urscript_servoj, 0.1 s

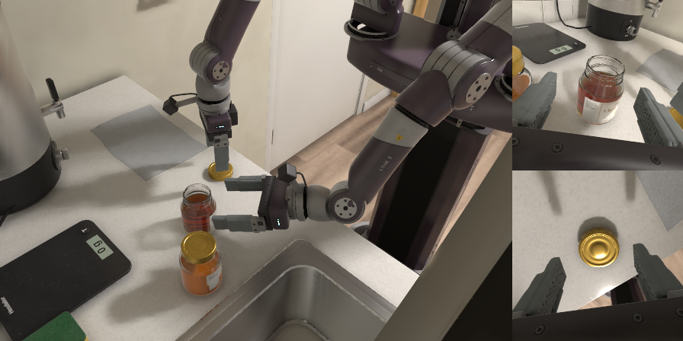R joints 8 57 -4 94 1 34 -160, 515 -251 65, -1 1 -100, -47 -88 0, 79. L joints -15 55 57 34 -52 -53 -153, 620 -106 91, 56 -80 -21, -82 -57 -1, 90. Torso joints 827. Camera 992 323 696, -53 -51 -68, -70 71 2
servoj([0.1387, 0.9926, -0.0718, 1.6323, 0.0104, 0.5996, -2.8000]) # right
rq_move(41) # right
servoj([-0.2618, 0.9573, 0.9873, 0.5891, -0.9009, -0.9296, -2.6754]) # left
rq_move(11) # left
set_torso([0.827])

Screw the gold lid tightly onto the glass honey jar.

servoj([0.1392, 1.0056, -0.0641, 1.6305, 0.0109, 0.5817, -2.8012]) # right
servoj([-0.2717, 0.9845, 0.9775, 0.5730, -0.8897, -0.9256, -2.6805]) # left
